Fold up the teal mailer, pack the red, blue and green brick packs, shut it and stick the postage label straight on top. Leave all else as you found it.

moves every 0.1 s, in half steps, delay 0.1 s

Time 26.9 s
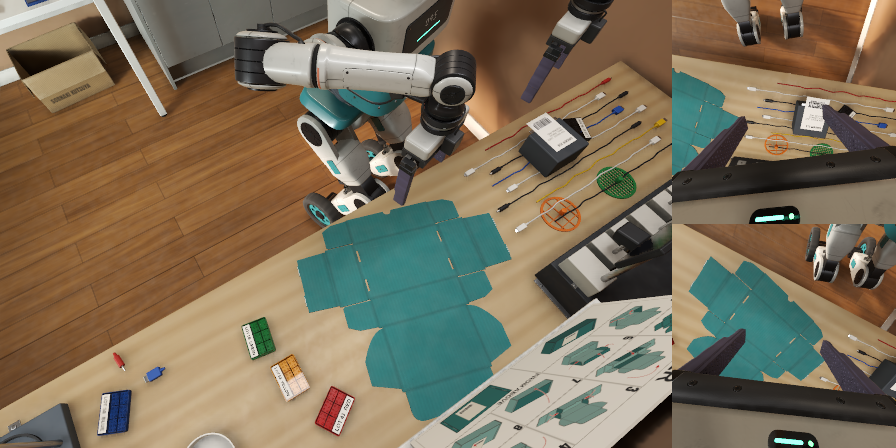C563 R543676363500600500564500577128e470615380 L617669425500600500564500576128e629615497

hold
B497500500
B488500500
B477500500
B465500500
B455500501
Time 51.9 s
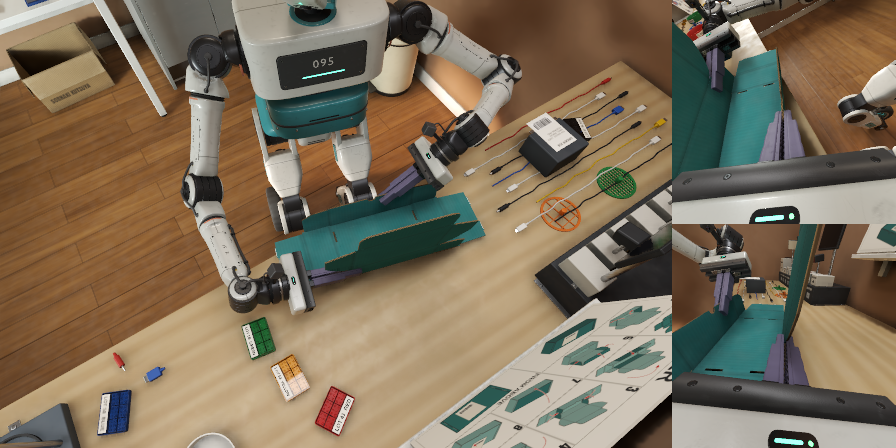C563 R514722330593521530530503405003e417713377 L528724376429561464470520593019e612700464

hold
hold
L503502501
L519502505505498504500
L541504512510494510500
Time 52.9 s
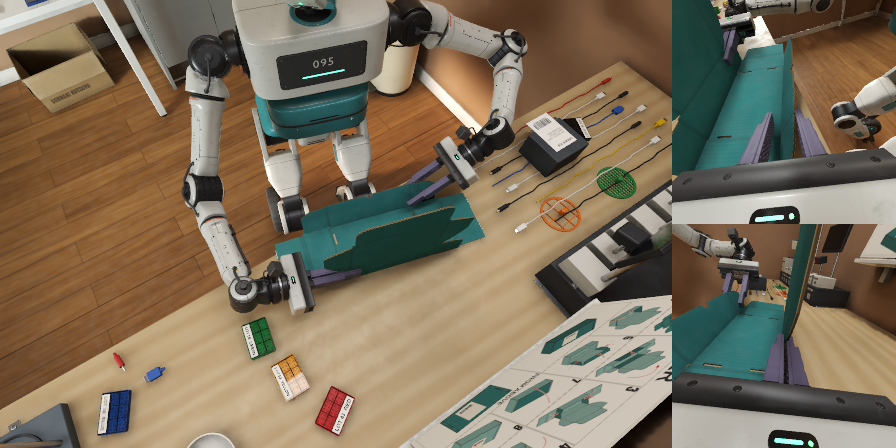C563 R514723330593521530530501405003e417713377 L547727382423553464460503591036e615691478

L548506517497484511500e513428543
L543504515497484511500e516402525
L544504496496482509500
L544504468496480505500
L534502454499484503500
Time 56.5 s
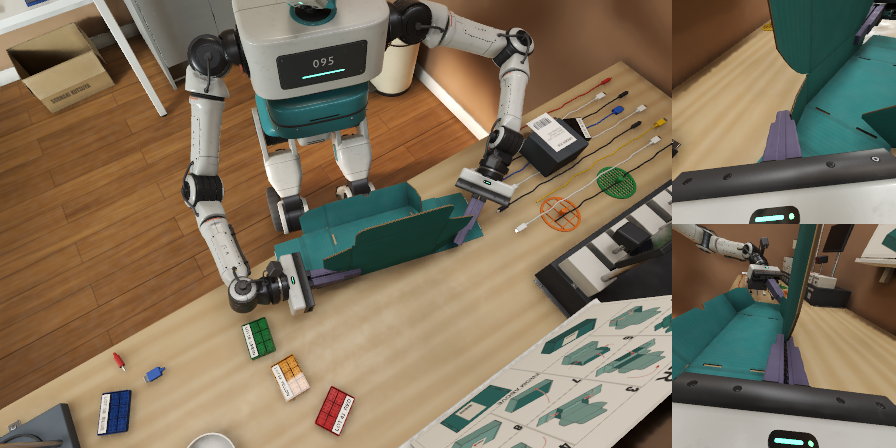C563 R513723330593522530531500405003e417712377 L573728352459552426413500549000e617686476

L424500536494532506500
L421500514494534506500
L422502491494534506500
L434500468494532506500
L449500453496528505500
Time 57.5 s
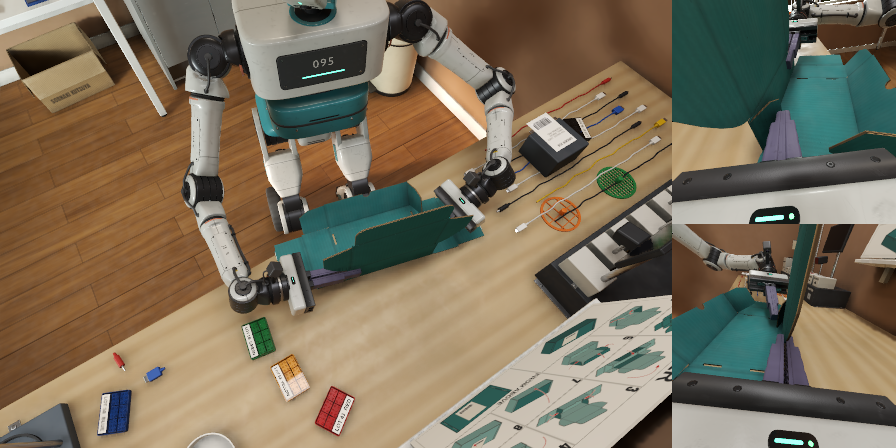C563 R514723330593521530531500405003e418713377 L549727350427545448441500581000e611700461

R500498500 L565478587521482472540
R500486500 L565476596532484464540
R500472500 L566478598538486461540
R500460500e499498498 L580486586530490467540
R500452500 L593494567519496480540
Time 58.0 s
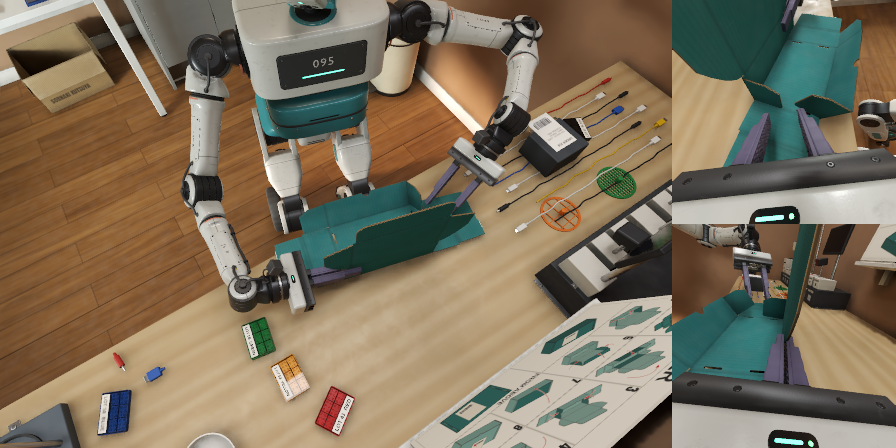C563 R514719330593521530531500405003e417712376 L567721375453575453430500571064e620672480

R502454499 L588512547511498491540
R499462498 L573528528503500496534
R500480500 L540546514
R500492500 L509554504
L482536492
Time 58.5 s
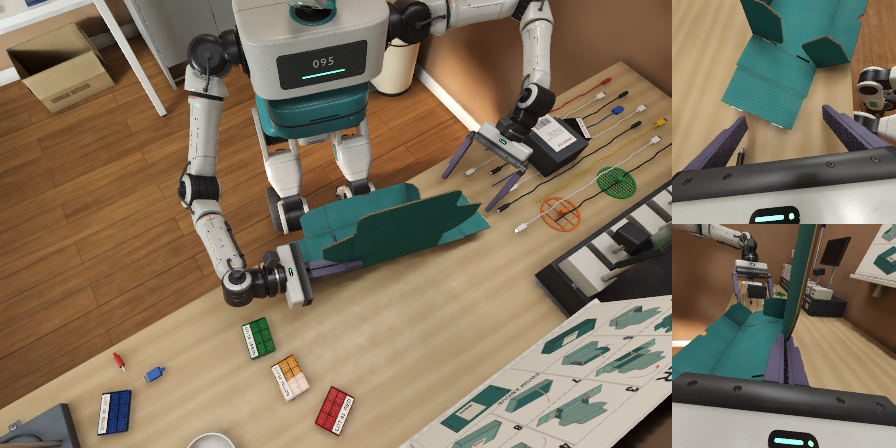C563 R514709330593521530531500405003e416710375 L585728384459580457429501570128e619661486

L463508487
L466478496502500499500
L477452508
L474434515500504500500
R504502503501500497500 L466428517498510501500
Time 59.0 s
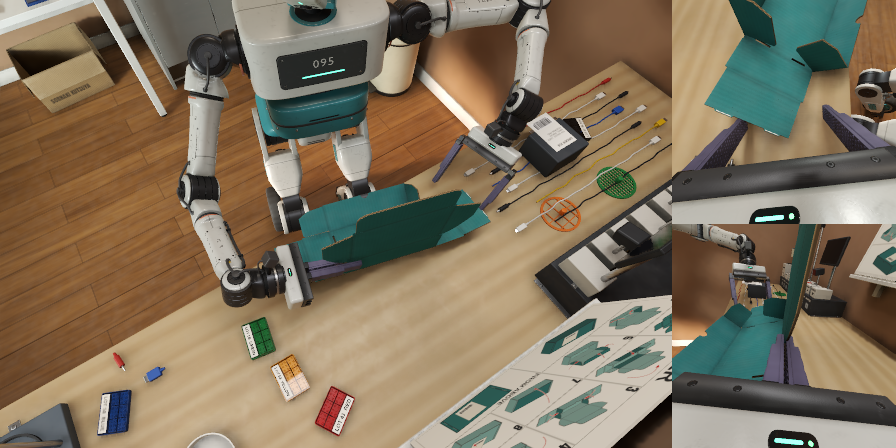C563 R513709330593522530531500405003e416710375 L578724384459581458429500570128e619661486

R503508501 L460436518497524499500
R503516501 L452450517495538496500
R503528501 L456468511489546492500
R502536499 L461484504484548488500
R502542499 L455498493478546485500
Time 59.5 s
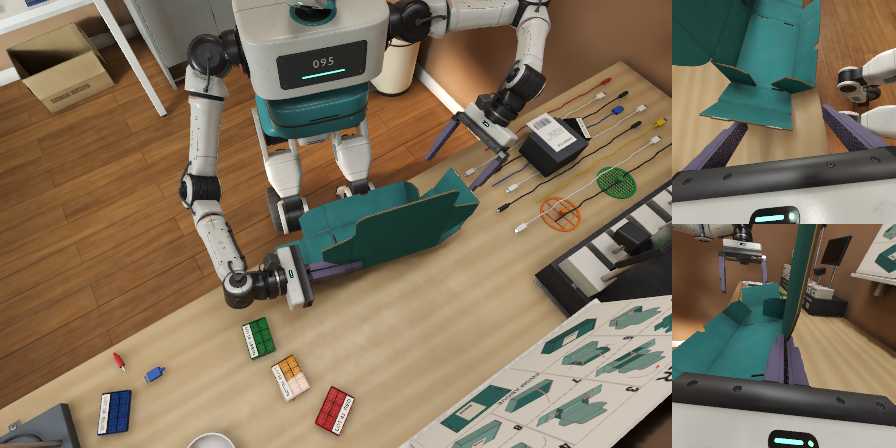C563 R514713330593521531532500405003e417711375 L566711388452581466453509588128e620668481

R502546499 L445508480471540482500
R500536500 L441518476468528479500
R500522500 L436524476466520480500
R500512500 L435532479471514484500
L440534479477508488500
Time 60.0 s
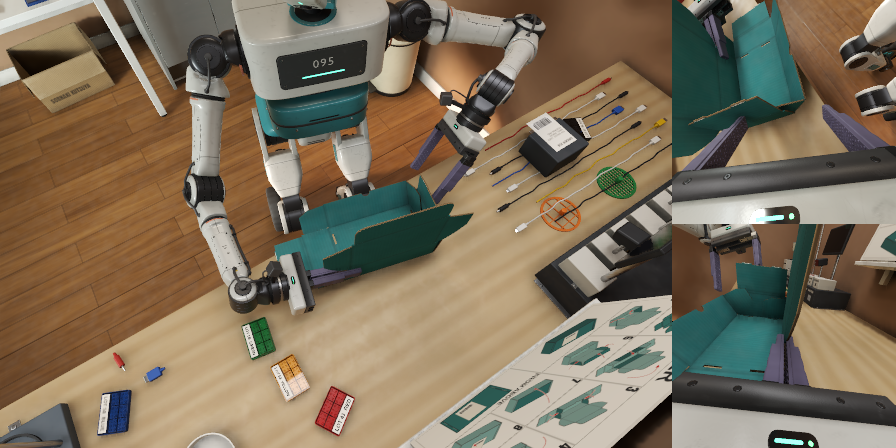C563 R514722330593520530531500405003e418713377 L552714383456580459482537591128e619678473

L461524488487506493500
hold
hold
L498502501501500502500
hold
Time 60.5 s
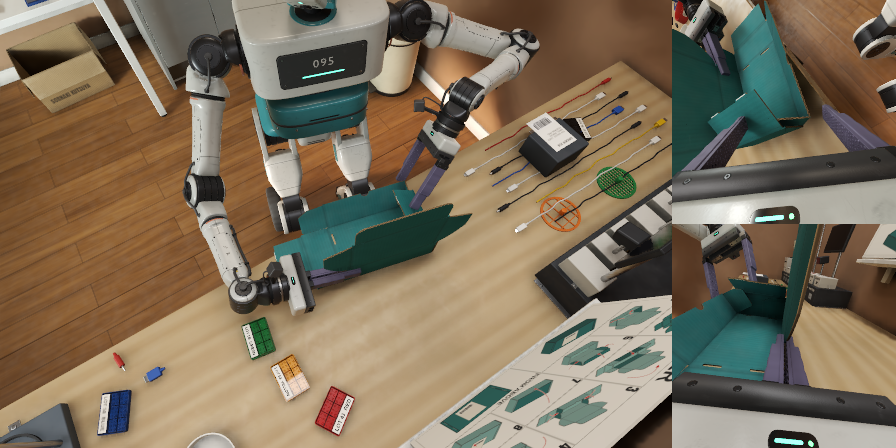C563 R514723330593521531531501405003e418713377 L544719380459577451489549587128e618684469

hold
L503500489500506496469
L504498479501510493460
L506498474501510493460
L507498471500514491460
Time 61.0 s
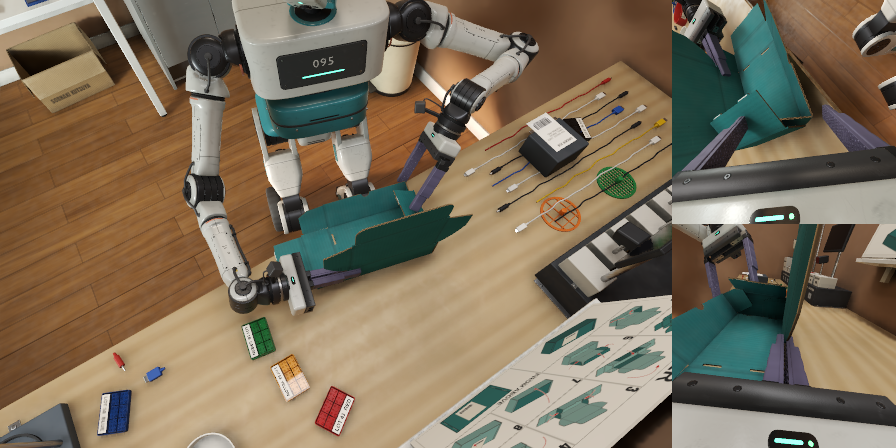C563 R514723330593522530531500405003e418713377 L545718377459578453493549587121e617687465

L509502475495524491474
L507504475489536492500
L500504484495538496500
L492506493507534496500
L488508495519528494500
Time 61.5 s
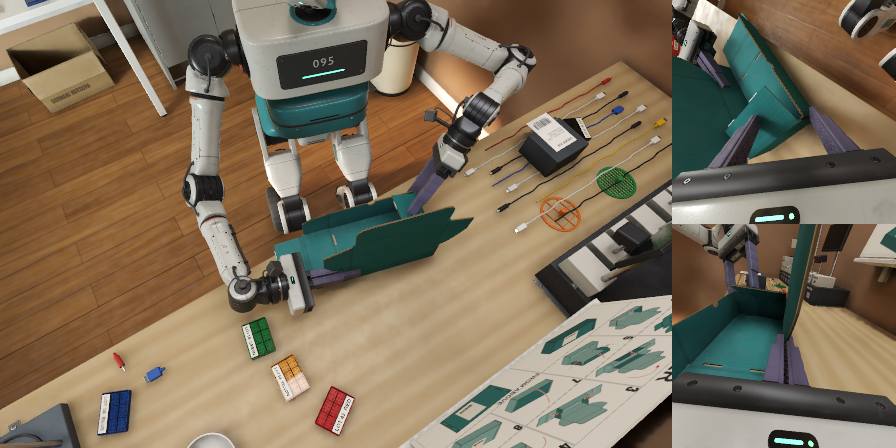C563 R513723329593522529530500405003e418713377 L546719372452579463520551583085e615690456

L489512492529518491500
L492516491537504484500
L497518490542494477500
L500520491542486472500
L502522492538480470500e465462421
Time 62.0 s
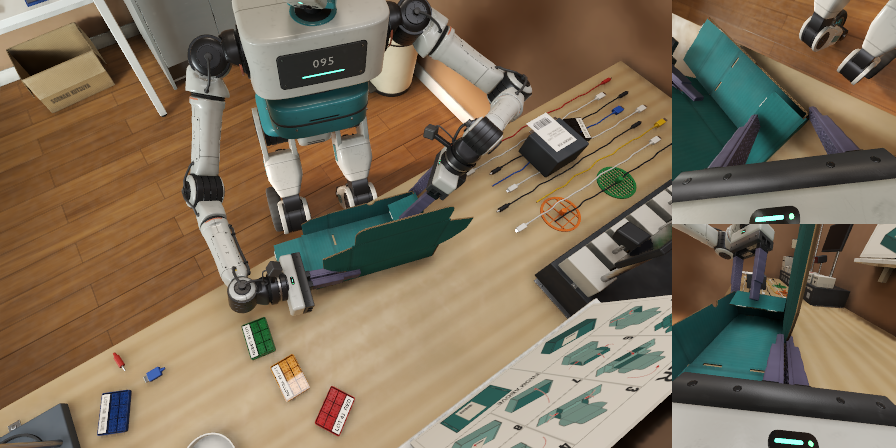C563 R513723329593522529530500405003e418713377 L545722371463593496532517593085e605689430

L506530494520476475500e489456460
L509536495503474480500e506472494
L510536497496478481500
L510528497496486484468
L508516502493514488500
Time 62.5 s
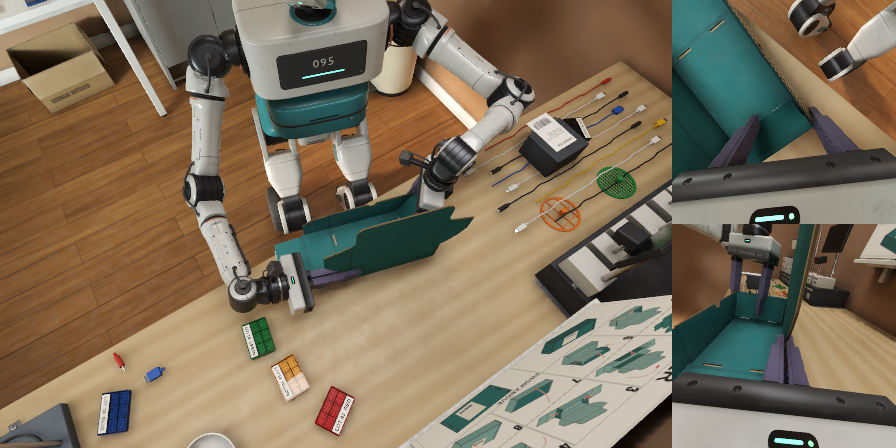C563 R514723330593521529530500405003e418713377 L546730370483599503516500599085e604682424

L511510508495542491460
L510506510496554493460
L508502507494558494460
L505500502494558494460
L501500497494556494490
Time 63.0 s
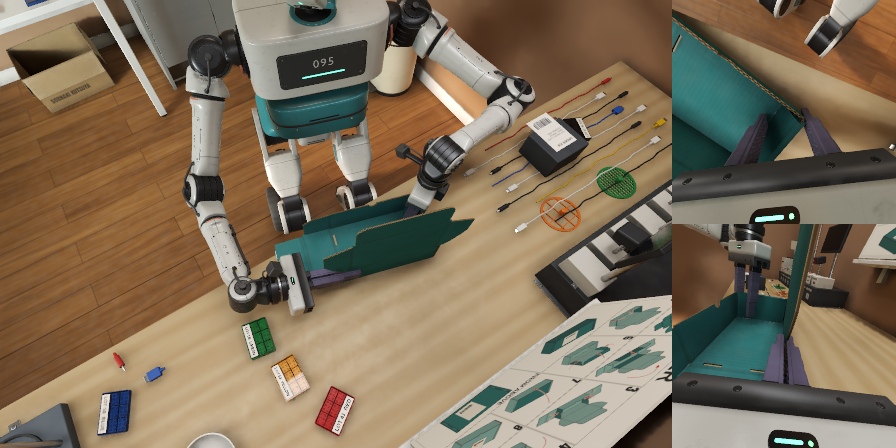C563 R514723329594521528529500404003e418713377 L549732373491600503551502586052e604681424

L501500493494554494490
L502500487493554495490
L502500483493556495490
L502500483494552497490
L504500486495532498490
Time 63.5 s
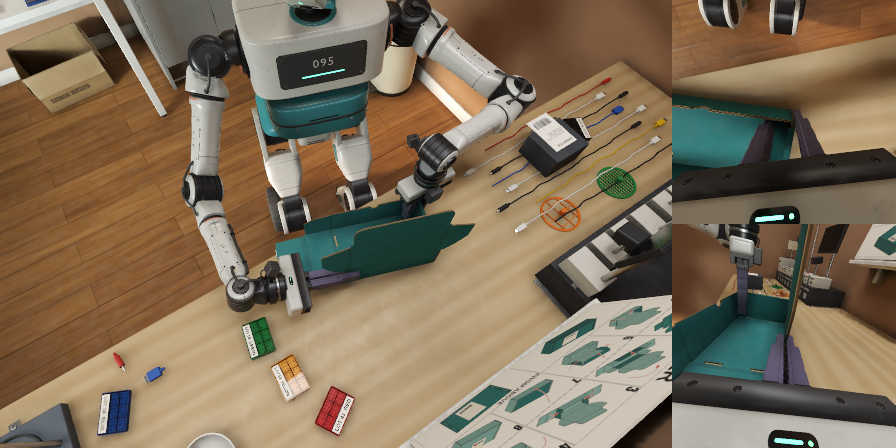C563 R513723328594521527527499404003e417714378 L550732373499600502589500546032e604680422

L505502493496510500490
L505502493497500499490
L503502494497496499490
L502512495497496499490
L499522494499496498490
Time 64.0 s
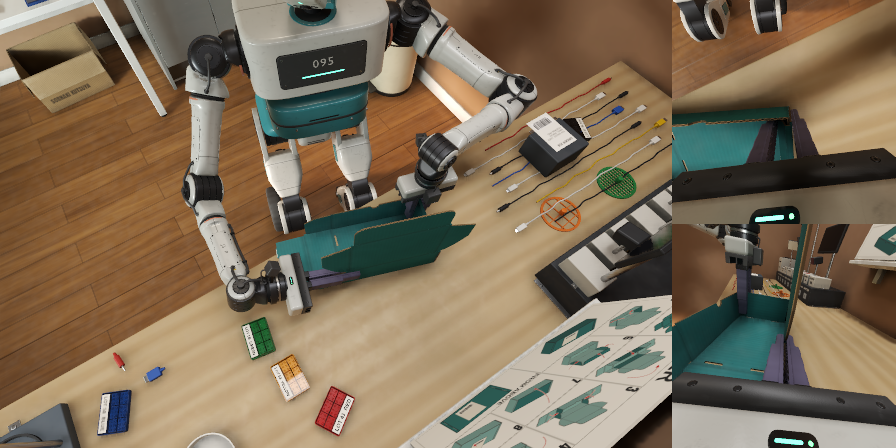C563 R513723328594521527528499404003e417714378 L551732372499600500595501531023e604679423

L499532494500496500490
L499540494500496500490
L498534497500496500490
L497520499500496500482
hold
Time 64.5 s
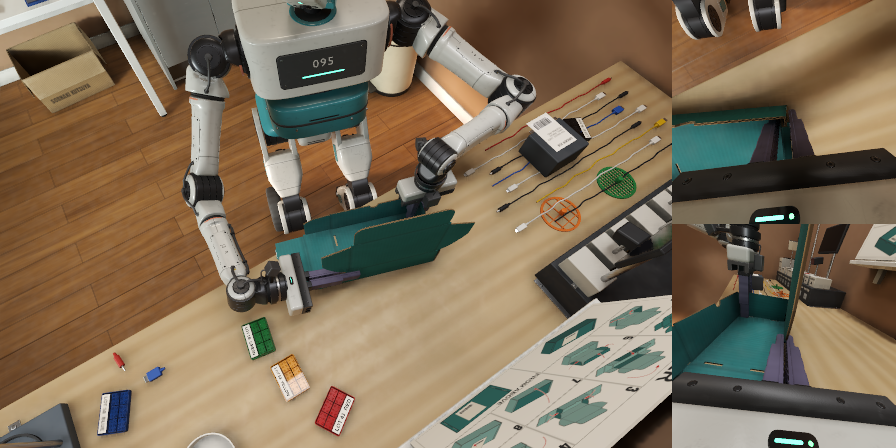C563 R513723329594521527528499404003e417714378 L552735371500600500595500531017e604680424

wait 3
L497512499500496500510
L496506497500496500506
L500502488500500500500
L504498479500506500500
L508494473499506498500
L508492482501506497494
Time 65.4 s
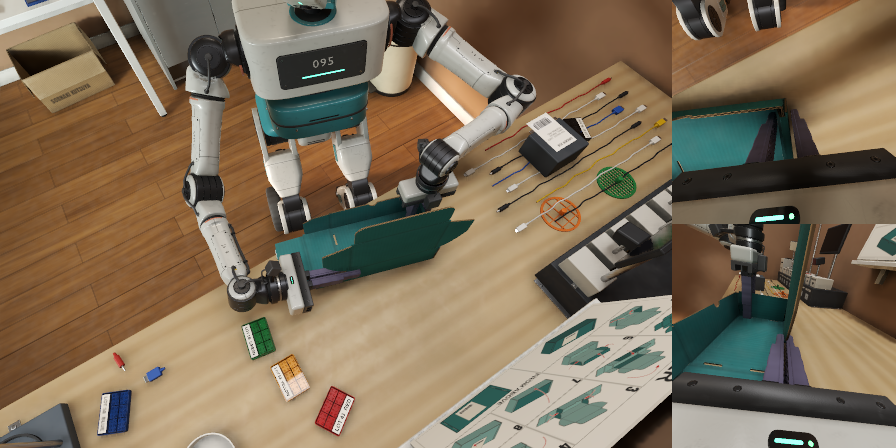C563 R514723330594520529529500404003e418714378 L552735370499600500596501528023e604680423

L508492489500504500500
L508492493500502500491
L508490498
L504490500497500499493
L502492499497500499494
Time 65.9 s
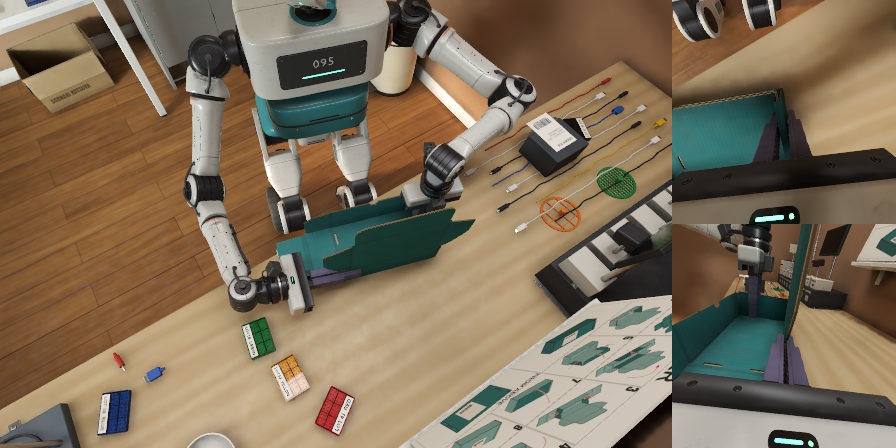C563 R514722330594519528529500404003e418714378 L554733367499600501597500525013e603679422

R499504503 L496492497498502501495
L494492497498502501495
L494492497497502502495
hold
L495496496
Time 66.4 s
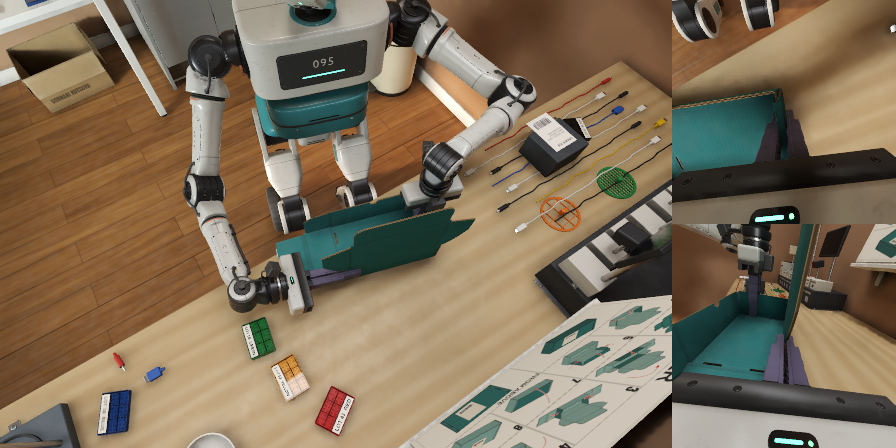C563 R514722330594518529529500404003e418714378 L554732367501600502597498526009e603678421

hold
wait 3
L495506496
L495518496
L496524497
L496524500
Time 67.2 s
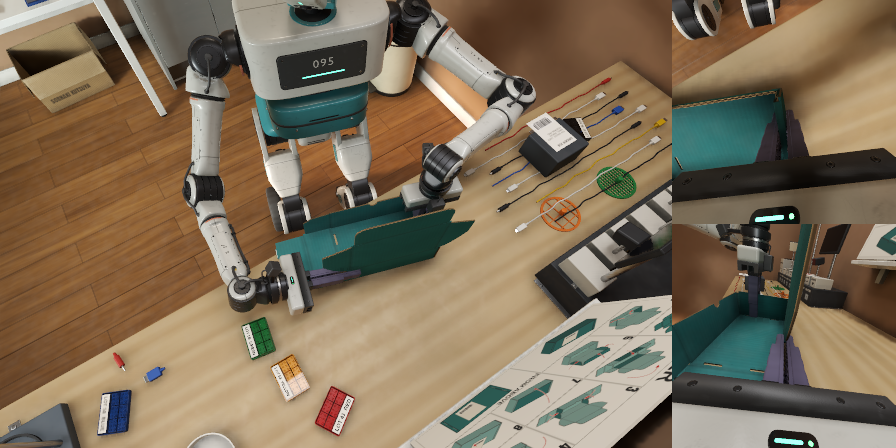C563 R514723329594521528529500404003e417714378 L554734367500600500597500526009e603679422

L497522499
hold
hold
L497522502
hold
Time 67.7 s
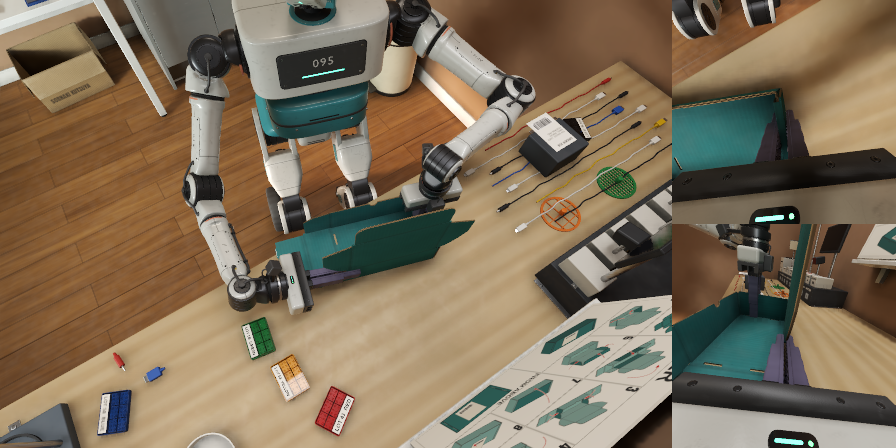C563 R513723330594521528529500404003e417714378 L554734367500600500597500526009e603679422

hold
hold
hold
hold
R501500502500498500533 L497522502501500502500
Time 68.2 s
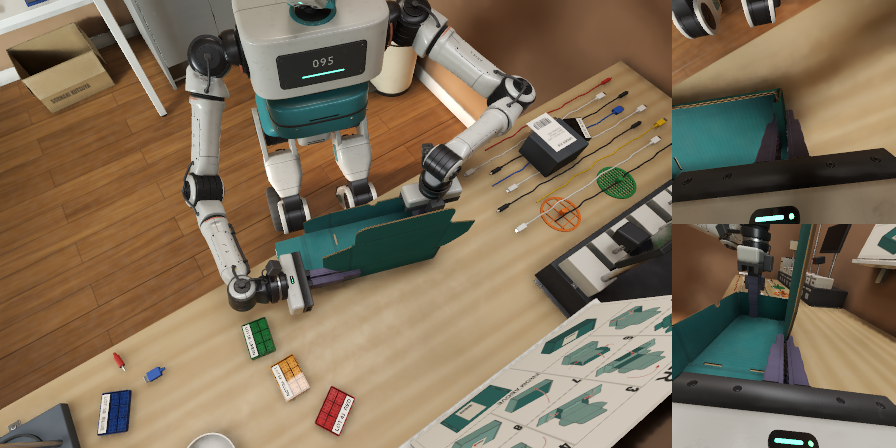C563 R513723330594521528529500404003e417714378 L554734367500600500597500526009e603679422

R497500499500500500500
R481506495498500505500 L497522502501500502500
R459512488498500513500
R436516481496502518500
R425520480495502524500
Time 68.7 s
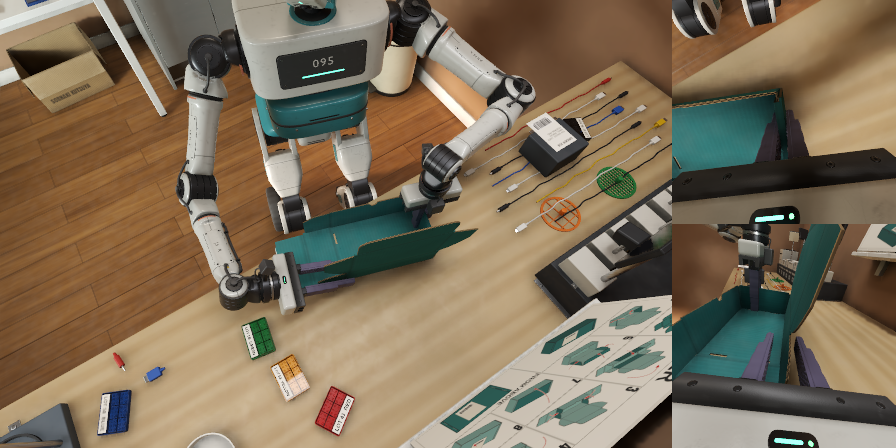C563 R505725327592529525526500404036e411712378 L554734367500600499597500526009e603680422

R430518505493502525500
R448516534494502522500
R484512557498504513500
R519506572500508504500
R551502566500512500500e484530541
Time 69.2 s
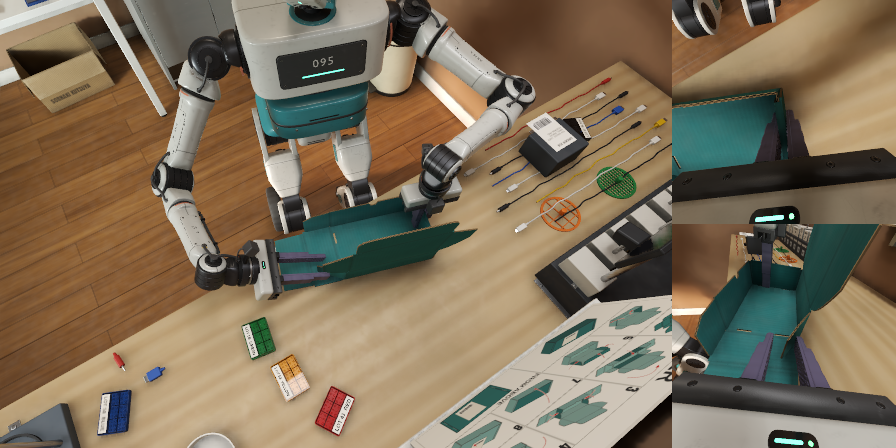C563 R495728335587544520523500403036e398712383 L554735367500600499597500526009e603680422

R571500545502514499500
R584500515502516499500
R585500492500518500500
R568498474500514500500
R541500468500506500464
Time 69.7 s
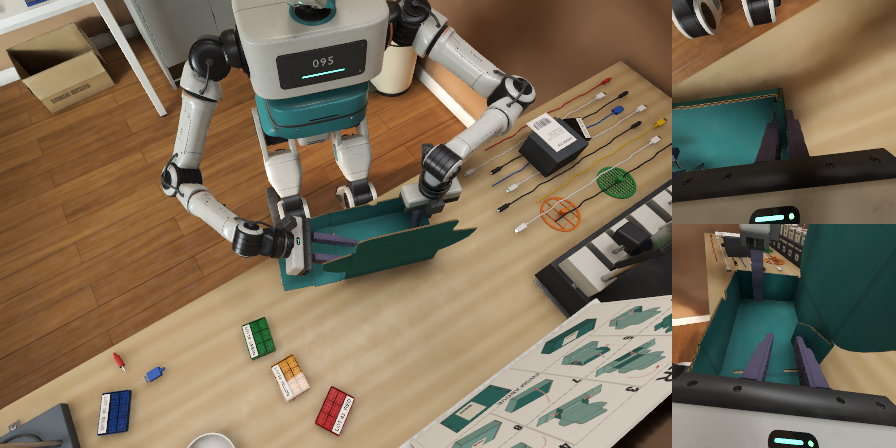C563 R515728342589544507508500400036e400718388 L554735367500600499597500526009e603679422

R498500485499498498500
R460500506499494498500
R430498519500488500500
R413496526501484502500
R405496526500484500500
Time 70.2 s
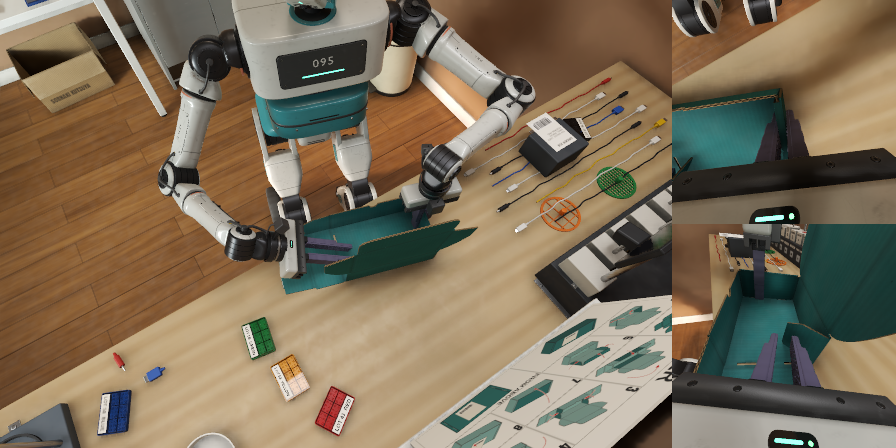C563 R504727343589544512514500401000e395716389 L554735366500600499596500527009e603680422

R401496523502484499500e446486526
R400494522503484501500e450484526
R403496527501486502500
R415504550500490500500
R434512571
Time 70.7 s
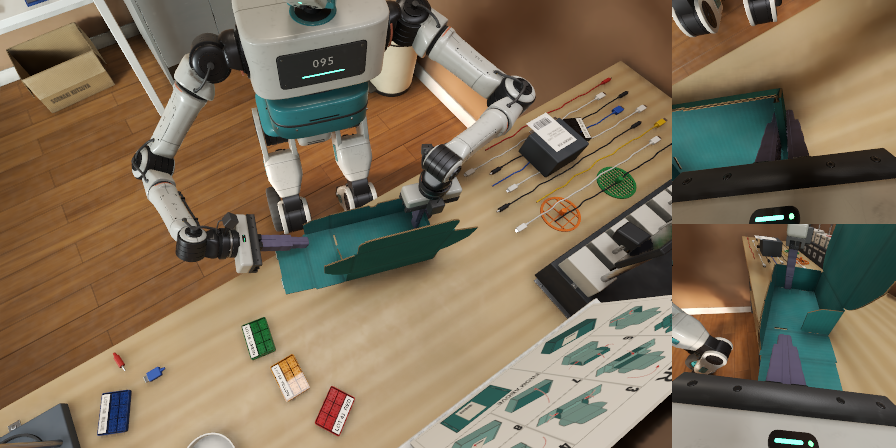C563 R478726352587544522525500403000e379711398 L554735366500600499596500527009e603680422

R474512572
R513508559
R540506535
R554504506
R551502472
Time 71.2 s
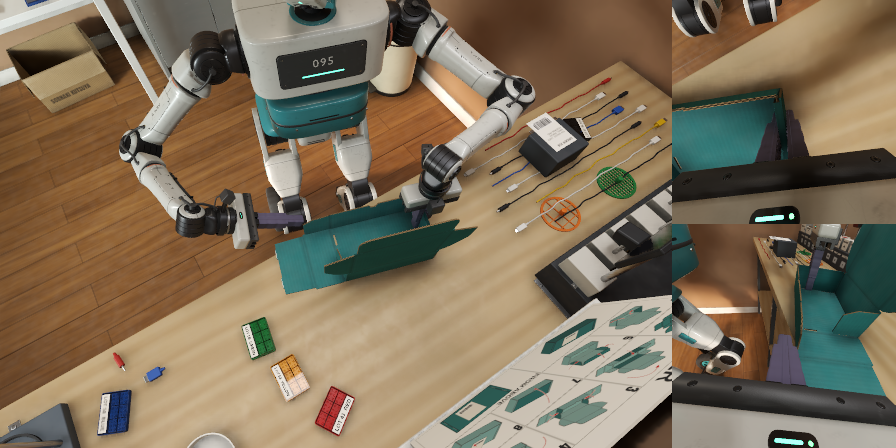C563 R479728365587544523526500403000e373710407 L554735366500600499596500527009e603680422

R541502443500498500500
R545500438500494500500
R560500448500492500500
R571500472500490500500
R579500497500486500500
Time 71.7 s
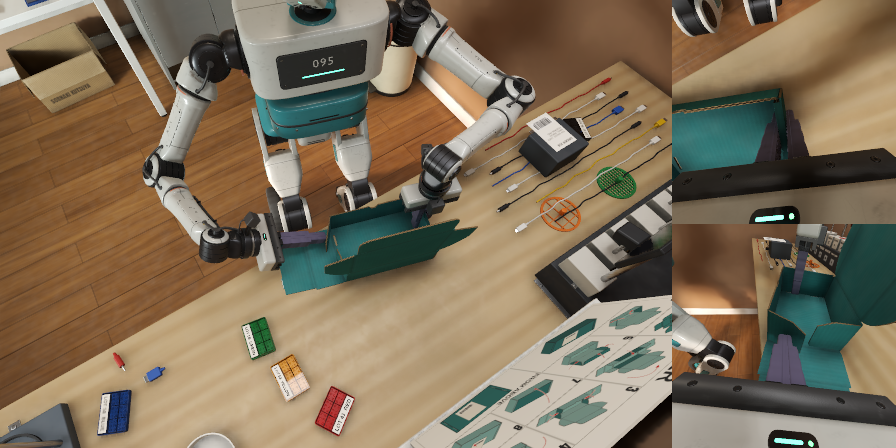C563 R496728352585543530533500406000e393715389 L554735366500600499596500527009e603680422

R574502525498484501500
R562502545498484501500
R540502551500488500500
R516500541500494500500
R483494503499504503500
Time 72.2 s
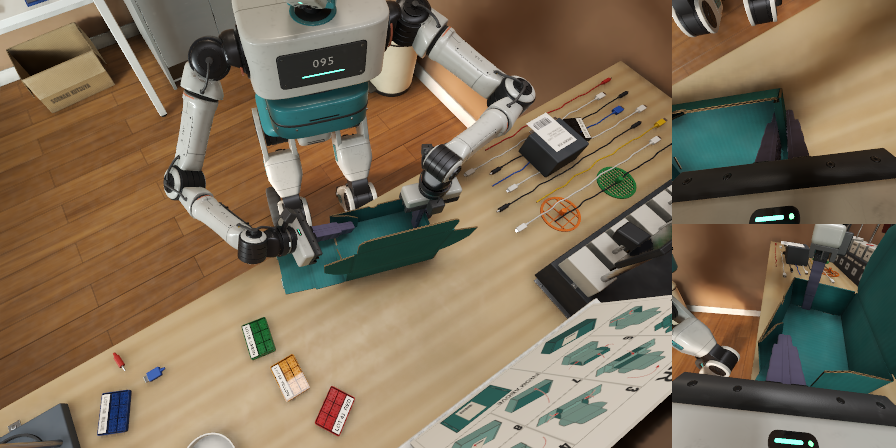C563 R510728361580544540544500410000e403716385 L554735366500600499596500526009e603680422

R456488467497510506500
R432484449482502505500 L500518504503498501500
R421482448464486502500
R420482464451466495500 L500518504502498503500
R427484481443450493500 L500518504501498506500
